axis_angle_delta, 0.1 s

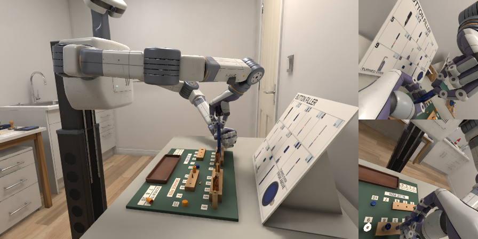R 543 -46 951, 0 0 -100, -90 44 1, 3, tips 15 36 124, 24 54 125, 6 54 125, -10 41 63, -21 40 56. L 546 -41 898, -39 -92 0, -92 39 1, 9, tips 15 -35 125, 24 -58 125, 6 -59 125, -10 -43 56, -22 -42 51. Base. Camera 570 -825 1121, -22 96 -18, 97 22 -3

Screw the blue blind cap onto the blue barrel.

right position: 0.0 -0.2 0.0; rotation: 0.00 0.00 -1.00 28.0; gripper: 0.0; thumb: 0.2 1.6 -0.6; index: -0.3 -0.9 -0.4; middle: 0.0 -0.8 -0.4; ring: -0.1 0.0 -0.2; little: 0.0 -0.1 -0.1
left position: 0.0 -0.1 0.0; rotation: 0.81 0.40 0.43 0.1; gripper: 0.0; thumb: 0.2 -2.1 -0.8; index: -0.1 0.9 -0.3; middle: -0.1 1.0 -0.5; ring: 0.0 0.0 0.0; little: 0.0 0.0 0.0
base: 0.0 0.0 0.0
